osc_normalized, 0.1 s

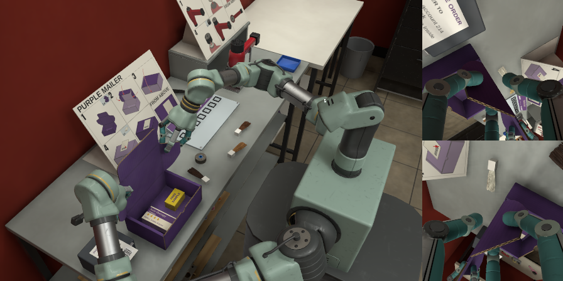R 556 -15 982, 30 40 -87, -95 20 -23, 32, tips 0 -24 147, 22 11 147, -20 13 147. L 556 251 981, 30 -40 -87, 95 20 24, 32, tips 0 23 147, 22 -10 146, -20 -13 147. Base. Camera 11 672 1849, 35 -62 -70, -87 -49 0

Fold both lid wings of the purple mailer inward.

[-0.010, 0.007, 0.000, 0.004, 0.001, -0.114, 0.56, 0.000, 0.000, 0.000, 0.000, 0.000, 0.000, 0.000, 0.000, 0.000, -0.015, -0.012, 0.000, -0.003, -0.003, 0.115, 0.58, 0.000, 0.000, 0.000, -0.008, -0.006, -0.003, 0.000, 0.000, 0.000, 0.000, 0.000, 0.000]
